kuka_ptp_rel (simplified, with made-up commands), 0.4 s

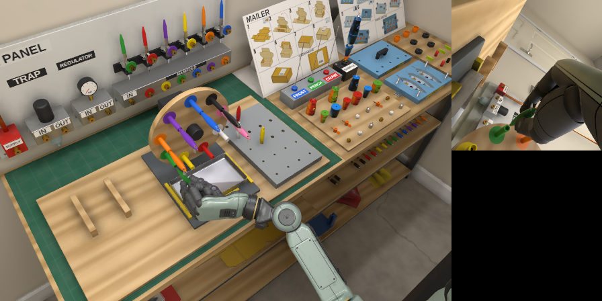R joints 77 3 114 64 -44 -139, 349 -555 934, 27 -96 0, 96 27 8, 0, tips 20 42 149, 22 69 150, 8 54 76, -14 52 67. Torso joints 513. Base. Camera 517 27 1732, -28 -61 -74, -92 39 3

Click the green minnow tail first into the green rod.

PTP_REL {A1 -0.56, A2 1.14, A3 -0.16, A4 -3.79, A5 0.29, A6 4.29}
GRIP(0.0)
